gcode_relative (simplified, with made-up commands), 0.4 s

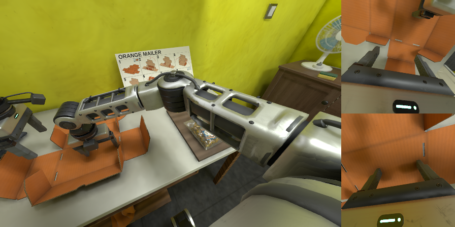R 471 99 16, 15 -1 -99, -4 -100 0, 95. L 504 254 119, 6 0 -100, -100 4 -6, 96. Base. Head -26 42. Camera 114 -37 440, 67 -32 -67, -43 -90 0

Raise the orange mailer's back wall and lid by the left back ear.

T1 G91 G1 X0.0 Y0.0 Z0.0 A0.0 B0.0 C0.0 S95.8
T2 G91 G1 X67.5 Y-2.4 Z-18.9 A0.1 B2.6 C0.0 S95.8
